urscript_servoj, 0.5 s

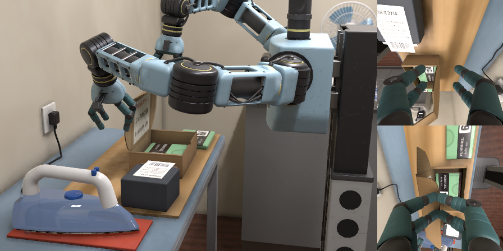R joints 129 27 -106 102 -64 84 71, 439 -58 263, 15 0 -99, -99 1 -15, 0, tips 18 -11 124, 19 0 120, -19 2 121, -19 -8 123. L joints 96 55 -87 91 -66 83 36, 511 195 194, 0 -42 -91, 100 -1 0, 52, tips 19 34 131, 19 -34 131, -19 -34 131, -19 34 131. Torso joints 690. Base. Camera 55 1426 561, 20 -94 -28, -98 -21 0
servoj([2.2529, 0.4691, -1.8460, 1.7841, -1.1126, 1.4597, 1.2364]) # right
rq_move(255) # right
set_thumb([0.018, -0.011, 0.124]) # right
set_index([0.019, 0.000, 0.120]) # right
set_middle([-0.019, 0.002, 0.121]) # right
set_ring([-0.019, -0.008, 0.123]) # right
servoj([1.6826, 0.9565, -1.5162, 1.5869, -1.1532, 1.4527, 0.6305]) # left
rq_move(136) # left
set_thumb([0.019, 0.034, 0.131]) # left
set_index([0.019, -0.034, 0.131]) # left
set_middle([-0.019, -0.034, 0.131]) # left
set_ring([-0.019, 0.034, 0.131]) # left
set_torso([0.690])
set_base([0.000, 0.000, 0.0000])

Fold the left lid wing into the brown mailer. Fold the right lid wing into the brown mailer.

servoj([2.2456, 0.4653, -1.8387, 1.7404, -1.0830, 1.4945, 1.1990]) # right
rq_move(137) # right
set_thumb([0.018, -0.034, 0.131]) # right
set_index([0.019, 0.035, 0.131]) # right
set_middle([-0.019, 0.035, 0.131]) # right
set_ring([-0.019, -0.035, 0.131]) # right
servoj([1.6826, 0.9575, -1.5161, 1.5878, -1.1532, 1.4527, 0.6303]) # left
set_thumb([0.019, 0.033, 0.131]) # left
set_index([0.019, -0.035, 0.131]) # left
set_base([0.000, 0.000, -0.0001])
